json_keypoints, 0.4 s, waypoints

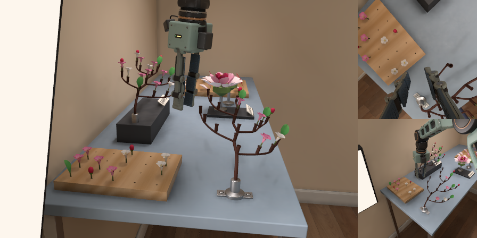R 577 -203 190, 9 -1 -100, -45 -89 -3, 35. Base. Camera 472 582 401, 14 -94 -31, -99 -15 1
{"arm": {"points": [566.9, -201.0, 309.9, 589.6, -178.4, 191.1, 564.7, -227.2, 189.7]}, "base": [0.0, 0.0, 0.000]}

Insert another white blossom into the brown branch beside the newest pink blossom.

{"arm": {"points": [616.1, -167.8, 210.4, 617.8, -142.5, 90.0, 616.7, -197.3, 90.9]}, "base": [-0.1, -0.2, 0.000]}
